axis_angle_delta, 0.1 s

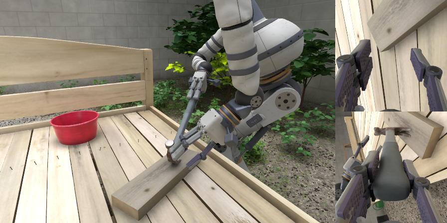R 195 211 215, 3 91 -41, -2 -41 -91, 32. L 144 546 152, 65 29 -71, -57 -43 -70, 54. Camera 14 1058 470, 31 -89 -33, -95 -32 -1

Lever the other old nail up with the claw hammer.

right position: 0.0 0.0 0.0; rotation: 0.92 -0.18 -0.34 0.5; gripper: 0.0
left position: -0.9 -4.9 0.9; rotation: 0.12 -0.98 0.17 9.1; gripper: 5.5
